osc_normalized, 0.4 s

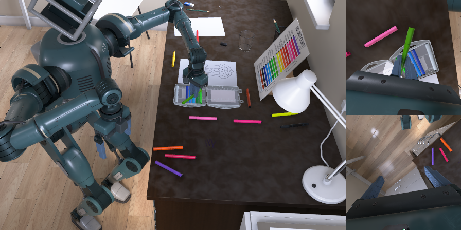R 400 -221 1064, -1 -1 -100, 0 100 -1, 110. L 356 350 832, 0 -1 -100, -98 18 0, 12. Base. Camera 972 -772 1937, -39 60 -70, 83 55 1

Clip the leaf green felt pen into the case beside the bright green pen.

[0.000, 0.000, 0.000, 0.000, 0.000, 0.000, -1.00, -0.065, 0.390, 0.011, 0.016, 0.002, 0.766, 0.88, 0.000, 0.000, 0.000]
